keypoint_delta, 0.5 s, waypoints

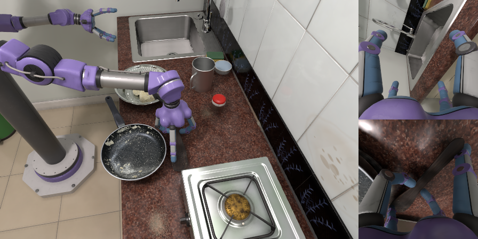R 3 791 554, 10 99 -2, 99 -11 -8, 24, tips 0 -22 162, 126 1 173, 0 22 163, -130 0 171. L -383 729 1293, 98 20 9, 3 32 -95, 195, tips 0 110 179, 110 0 179, 0 -110 179, -110 0 179. Camera 1634, 1 78 62, 100 -2 0

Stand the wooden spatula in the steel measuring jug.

R502477502515498500486501502t500506496i504499497m499491494r499500500 L500500500
